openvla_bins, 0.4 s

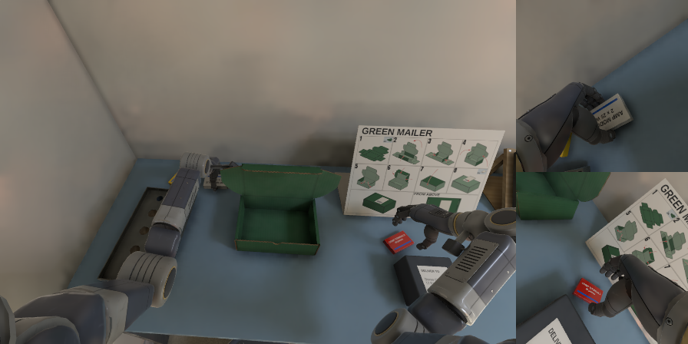R 429 175 669, 0 65 76, -42 -69 59, 66, tips 15 6 124, 21 87 126, 4 87 125, -13 88 122, -27 88 109. L -159 29 885, 0 65 76, -1 76 -65, 54, tips 15 -8 125, 21 -77 126, 4 -77 126, -13 -77 122, -27 -75 109. Base. Camera 1503, 0 -65 -76

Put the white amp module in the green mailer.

128 128 128 128 128 128 176 128 128 128 128 128 128 128 128 128 128 128 128 128 128 128 128 128 128 128 128 128 98 129 115 127 128 135 127 129 128 127 128 127 128 128 128 128 128 128 128
